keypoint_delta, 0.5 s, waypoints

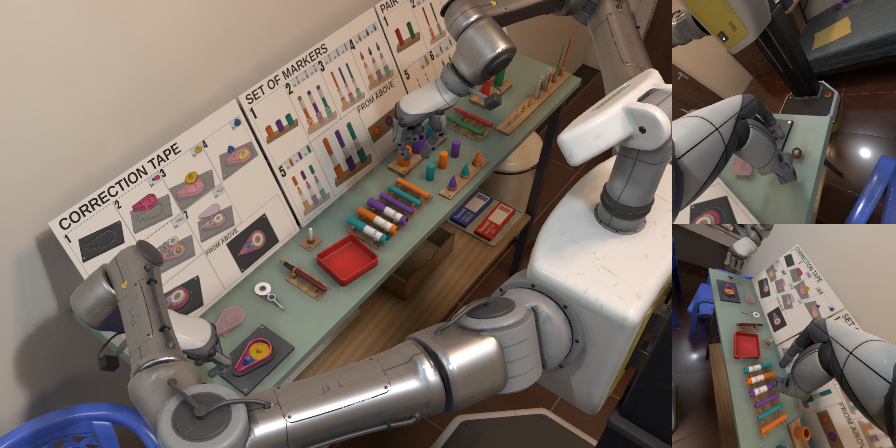R 146 909 1051, 0 100 0, -100 0 -10, 7, tips 16 33 134, 17 67 135, 7 47 80, -11 43 71. L -228 1078 682, 3 100 1, -100 3 -9, 14, tips 16 -29 122, 18 -72 124, 7 -47 80, -11 -44 71. Base. Camera 1123, 0 72 69, 100 0 0

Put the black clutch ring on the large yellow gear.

R500500500t500500500i499500500m500500500r500500500 L501533500494501499503501500t500500500i500500500m500500500r500500499 B500500500
